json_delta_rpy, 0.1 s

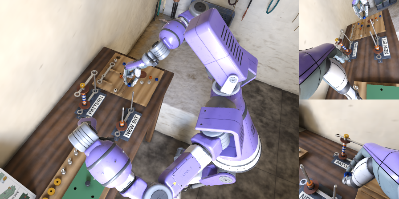R 466 -34 219, -4 37 -93, 99 10 0, 5, tips 15 32 125, 15 62 126, 6 44 68, -10 42 60. L 478 326 267, 0 0 -100, -47 88 0, 96, tips 15 12 123, 21 -106 124, 4 -106 125, -13 -107 122. Base. Camera 214 745 1156, 11 -61 -78, -93 -34 13

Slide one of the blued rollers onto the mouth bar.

{"right": {"position": {"x": -6.5, "y": 22.9, "z": 0.9}, "rotation": {"roll": 0.4, "pitch": 0.2, "yaw": -1.7}, "grip": 0.00}}
